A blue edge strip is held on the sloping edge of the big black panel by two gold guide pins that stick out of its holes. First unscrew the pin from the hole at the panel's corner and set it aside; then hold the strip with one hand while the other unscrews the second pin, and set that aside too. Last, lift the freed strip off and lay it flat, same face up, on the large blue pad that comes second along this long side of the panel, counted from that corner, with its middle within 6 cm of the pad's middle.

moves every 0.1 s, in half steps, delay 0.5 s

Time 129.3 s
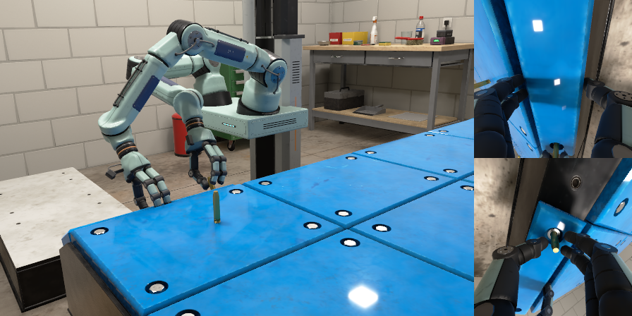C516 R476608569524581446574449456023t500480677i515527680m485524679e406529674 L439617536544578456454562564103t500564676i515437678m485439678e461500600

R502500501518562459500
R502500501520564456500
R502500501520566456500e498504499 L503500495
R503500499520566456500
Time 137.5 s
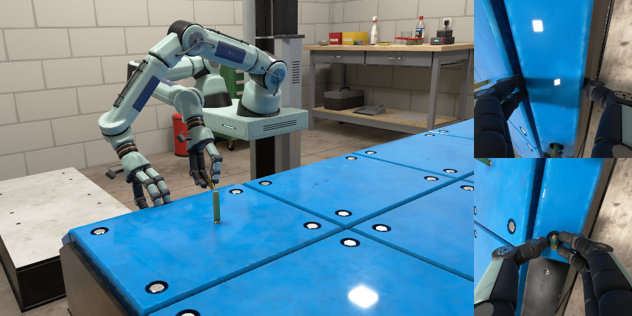C516 R477607569525581446452558566017t500480677i515519678m485519678e406533675 L439617536544578456454562564103t500564676i515437678m485439677e461500600

R497502501518568455500
R500502500518566455500e496508502
R500500500520566456500 Lt500489500
R499500502520568456500e499508502
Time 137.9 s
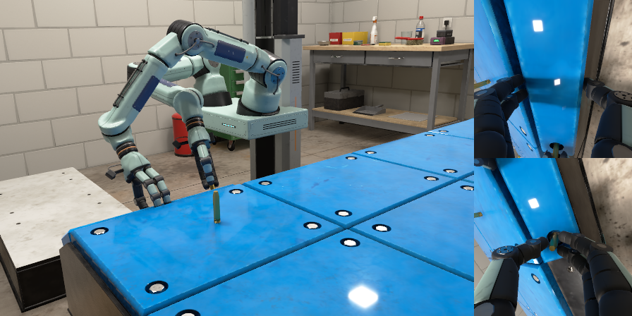C516 R477607568524581446509553584017t500480677i515519678m485519678e406535675 L439617536544578456454562564103t500564676i515437678m485439677e462500600

R499498502520568456500
R499504502520566456500
R499504502520566456500
R499500502520566456500e499510502
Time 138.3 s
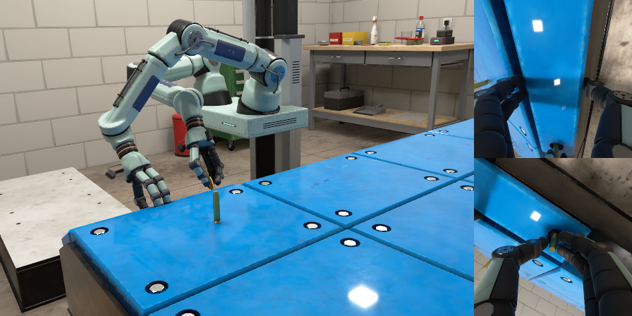C516 R476608569524581446564528571017t500480677i515519678m485519678e406536675 L439617536544578456454562564103t500563677i515436678m485439677e462500600

R499500502517560461500
R499502502514548468500t500501500m500499500
R502502501508528481500t500505500i500496500m500495500
R502500501503512492500
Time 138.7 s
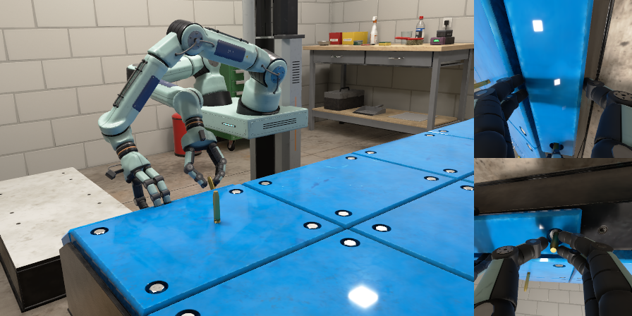C516 R476608569524581447594493532017t500480677i515519678m485519678e406536675 L439617536544578456454562564103t500563677i515437678m485439677e462500600

Rt500505500i500496500m500495500
Rt500505500i500496500m500495500
Rt500505500i500496500m500499500
Rt500499500i500496501
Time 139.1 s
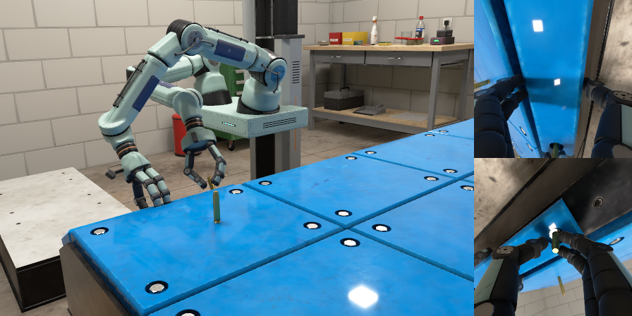C516 R476608569524581447594466491016t500480677i515519678m485518678e405538676 L439617536544578456454562564103t500564677i515437678m485439677e461500600

Ri500496500m500500499
R501500498t500499499i500495500
Rt500503499i500499499m500497499
Rt500505499i500498499m500496499
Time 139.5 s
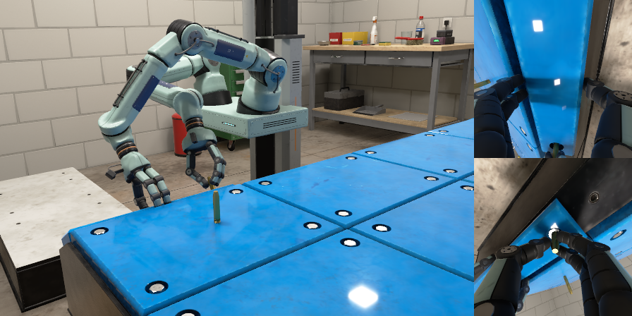C516 R476608569524581446593465488006t500486677i515514678m485514679e405538676 L439617536544578456454562564103t500564677i515437678m485439677e461500600

Rt500506499m500496499
R500500500499498502500i500497499m500496499
R500498500495482511500
R501498498489464524500t500504498e501502498
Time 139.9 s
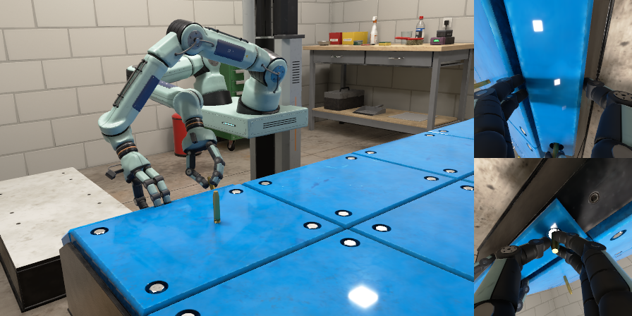C516 R476608569524581446593465489004t500486677i515510678m485514678e405538676 L439617536544578456454562564103t500564677i515437678m485439677e461500600

R501498498484448535500i500498499
R501498498482438541500t500505498m500496498
R501498498483434544500t500506497i500498499m500495498e505494496
R501498498482434545500t500507497
R503498499480432544500i500498499
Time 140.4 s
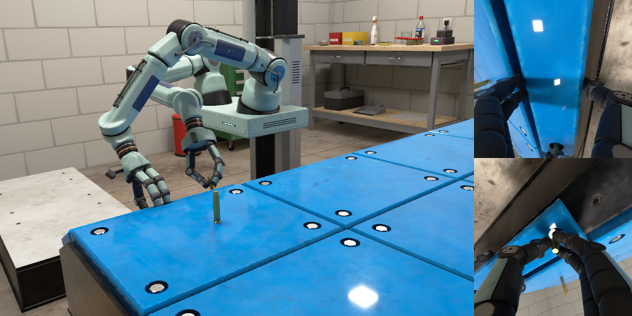C516 R476608569524581446596473503002t500487677i515509678m485513678e405538676 L439617536544578456454562564103t500564677i515437678m485439677e461500600

R503498499480432544500m500496499e501500498
R503498499480432544500
R503498502480434544500
R503498502480434544500e502494497
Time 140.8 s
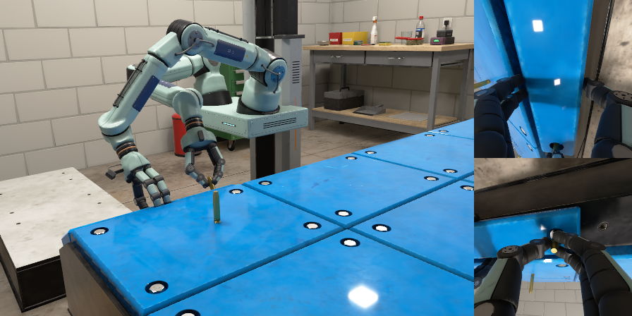C516 R476608568524581447587506549002t500487677i515509677m485512678e406536675 L439617536544578456454562564103t500564677i515437678m485439677e461500599

R503500502482432545500
R503500502480432547500
R503500502479432546500e500496500
R502500504480432544500
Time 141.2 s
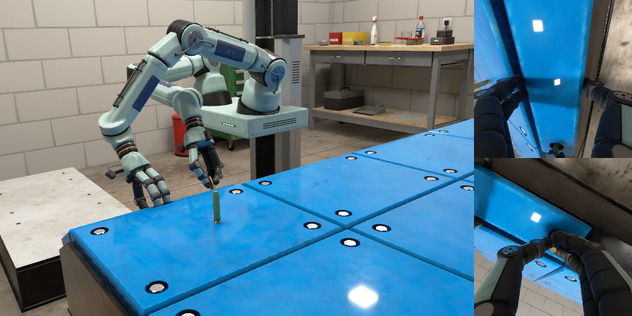C516 R476607568524581446546539580001t500486677i515508677m485512678e406535675 L439617536544578456454562564103t500564677i515437678m485439677e461500600

R502502504482434545500e499502502
R502502504482434545500
R502502504480434544500
R502502504480432544500e500498500
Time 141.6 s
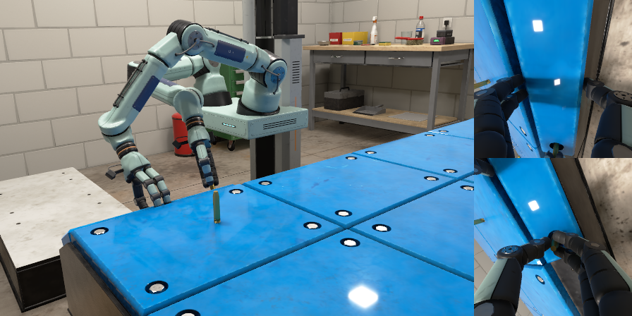C516 R477607568524581446487558581001t500486677i515508677m485511677e406534675 L439617536544578456454562564103t500563677i515437678m485439677e462500600

R501504506482432545500
R499504504482434545500e501496498
R499504504480434544500 Lm500505501
R498504503480432544500e496504502
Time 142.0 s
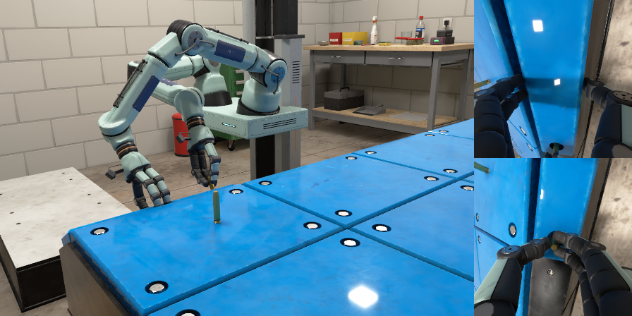C516 R477607568524581446434554552001t500486677i515509677m485511677e407533674 L439617536544578456454562564103t500563677i515437678m485439677e462500600

R498504503482432545500
R498504503482434545500
R496504502480434544500e497496501
R496502502480434544500
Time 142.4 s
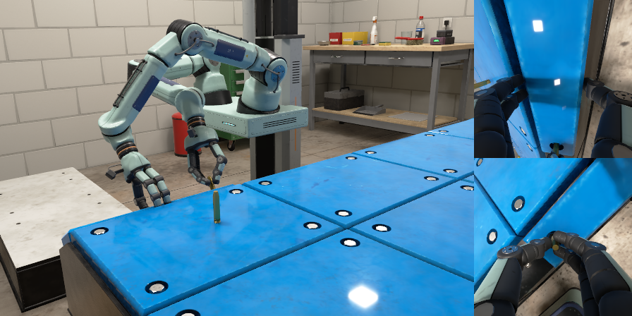C516 R478607569524581446405531503001t500487676i515509677m485511678e407532674 L439617536544578456455562564103t500563677i515436678m485439677e462500600

R496502502482434545500e498500499
R497502501480432547500
R496502499479432546500
R496502499480434544500e497496501
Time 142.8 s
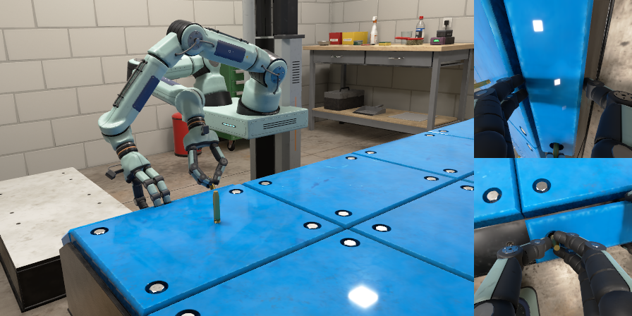C516 R478608570525581446412496454000t500488676i515510678m485511678e406532675 L439617536544578456455562564103t500563677i515436678m485439678e462500600

R496500499482434545500
R496500499482434545500e498500499
R496500499480434544500
R497500498480432544500
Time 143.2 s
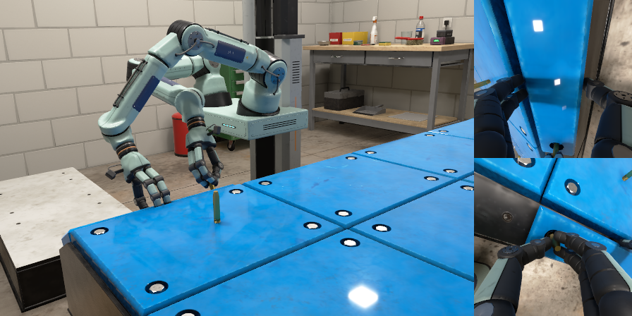C516 R477608570524581446452462421000t500488676i515510678m485512678e406531675 L439617536544578456455562564103t500563677i515436678m485439678e462500600

R497500498479432546500e501496498
R498500499480434544500
R498500499483442539500e500502500
R498500499487450534500
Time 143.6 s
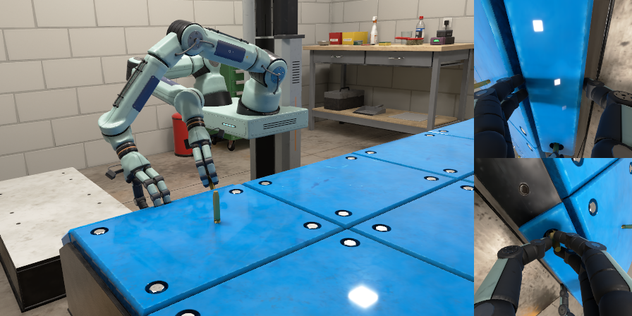C516 R477608570524581446509443418000t500488676i515510677m485512678e406531675 L439617536544578456455562564103t500563677i515436678m485439678e461500600

R498500499490468522500
hold
Rt500504498
Rt500503499i500498500m500497499
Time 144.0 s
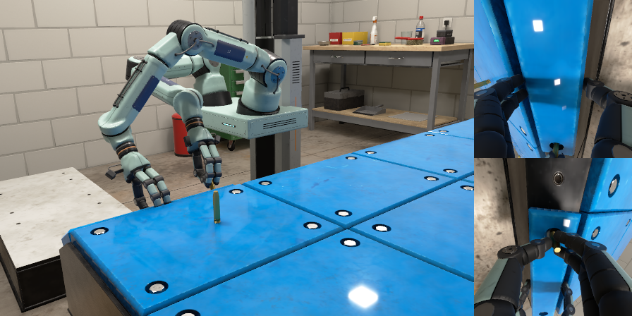C516 R476608570525581446561444444000t500488676i515510677m485512678e406530675 L439617536544578456455562564103t500563677i515436678m485439678e461500600

hold
R499498502
R499494502i500498499
R497488505
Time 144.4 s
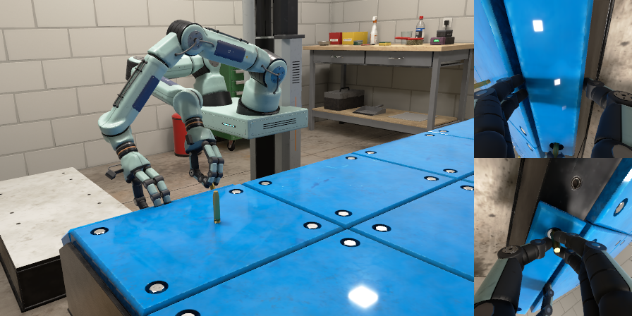C516 R476608570524581446574448456001t500488676i515510677m485512678e406530675 L439617536544578456455562564103t500563677i515436678m485439678e461500600

R494480508
R491474511
R489470512
R491474513t500505498i500497499m500496498
R493476510t500506498i500496499
R497482508e494492506
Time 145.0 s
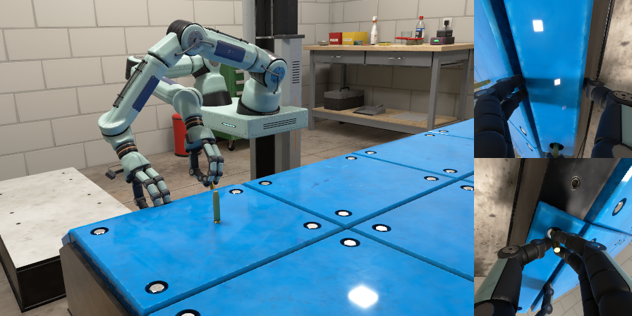C516 R475606570524581446574448456001t500488676i515510677m485512678e405528676 L439617536544578456455562564103t500563677i515436678m485439678e461500600

R497488505m500496498e495498504
hold
hold
hold
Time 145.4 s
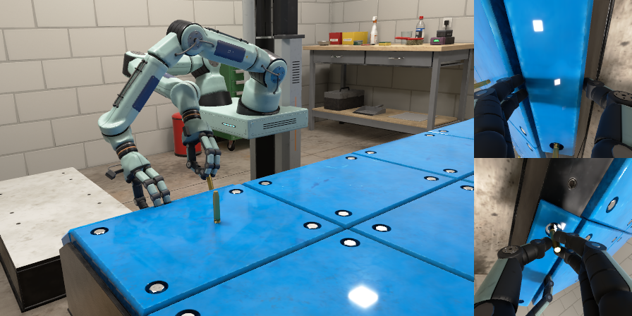C516 R473601573524581446573448456000t500488676i515510677m485512678e402523678 L439617536544578456455562564103t500563677i515436678m485439678e461500600

R500498500501504496500
R502494501502512489500
R504492501505522482500
R506490499508532474500
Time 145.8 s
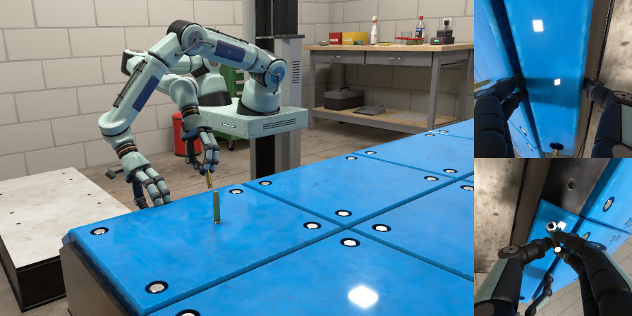C516 R473599574524581446573449456000t500488676i515510678m485512678e401523679 L439617536544578456455562564103t500563677i515436678m485439678e461500600

R507488500513544463500e495504504
R510484499514554454500e491508506
R510482499515558450500e491506506
R511482498516560448500e490506508
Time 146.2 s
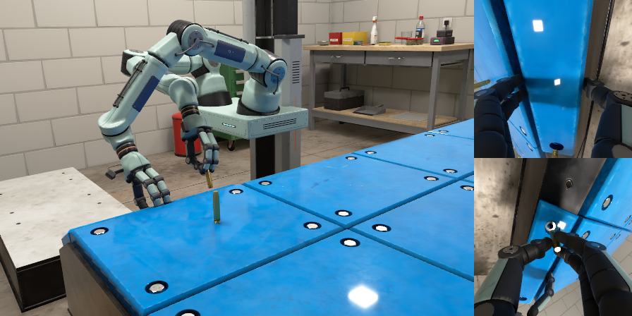C516 R473598574525580446568445451000t500488676i515510678m485512678e401523679 L439617536544578456455562564103t500563677i515436678m485439678e461500600

R510484499518560447500e490510508
R510482499520558446500e491512506
R510482499520556446500e490512508
R513482499520556446500e490522508
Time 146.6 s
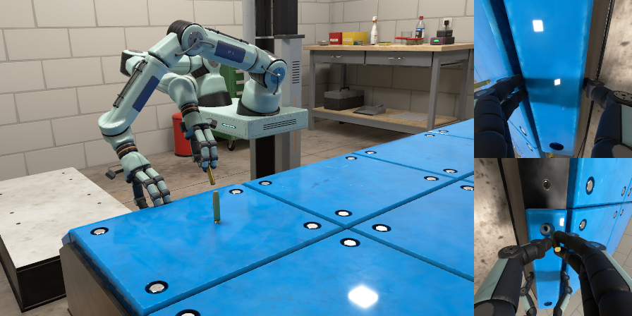C516 R475595574529578444529437428000t500488676i515510678m485512678e399523680 L439617536544578456455562564103t500564677i515436678m485439678e461500600

R514484497520554446500e491536506
R518490495517550446500e494540506 Le502500497
R522490488513544448500e500542500
R531496482507536457500e509548494
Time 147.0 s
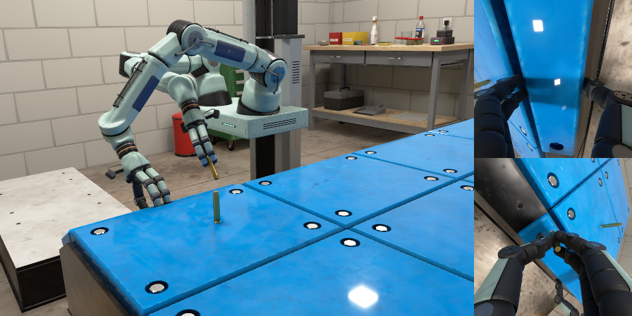C516 R477592573533574441471449419000t500488676i515510678m485512678e397526682 L439617536544578456455562564103t500563677i515436678m485439678e461500600

R536502476502528465500e517556490
R546508471493516474500e523562487
R549512466486508481500e528570487
R552516462482506488500e538568482
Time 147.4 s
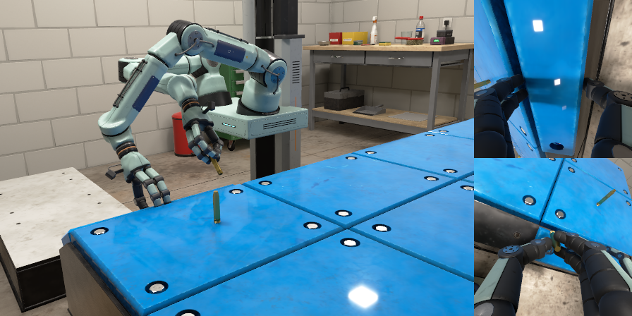C516 R481588572538568437427480434000t500488676i515510678m485512678e396533683 L439617536545578456455562564103t500563677i515436678m485439678e461500600

R553516461481504489500e539548481
R553518464482502491500e541532479
R546520468484502492500e539532481
R538520472486502493500e534530485
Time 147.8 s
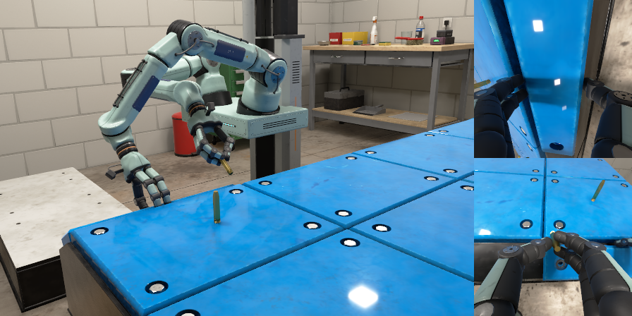C516 R489589567542558431415499448000t500488676i515510678m485512678e401546680 L439617536544578456455562564103t500563677i515436678m485439678e461500600

R530520477488500497500e528528490
R523520484491500496500e523526494
R514520490
R506518494
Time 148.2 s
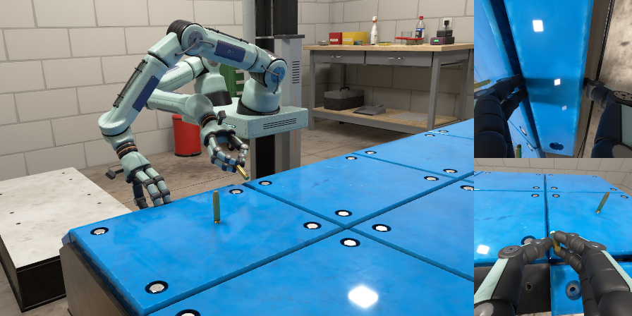C516 R501592558544546423413501451000t500488676i515510678m485512678e410553675 L439617536544578456455562564103t500563677i515436678m485439678e461500600

R504516498e507506497
R503514499e505500496
R501512498e502494497
R501508498e502492497
